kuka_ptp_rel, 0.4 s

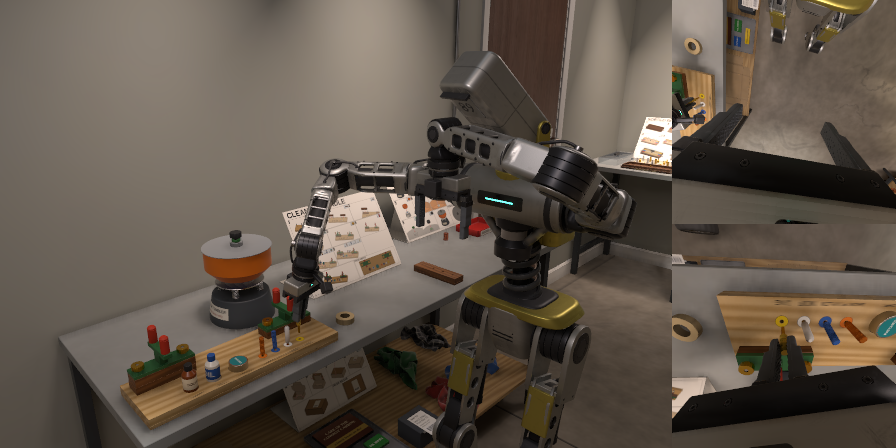R joints 93 63 -117 100 75 -71 117, 434 -375 103, 6 -20 -98, 96 27 0, 10. L joints 116 8 -79 106 -61 96 -79, 276 -37 391, 0 0 -100, 0 100 0, 110. Torso joints 472. Base. Camera 1184 665 773, -62 -72 -31, -75 66 -3

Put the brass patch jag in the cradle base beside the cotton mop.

R: PTP_REL {A1 -2.33, A2 -0.95, A3 -0.29, A4 -1.02, A5 -1.25, A6 2.07, A7 0.96}
R: GRIP(0.4)
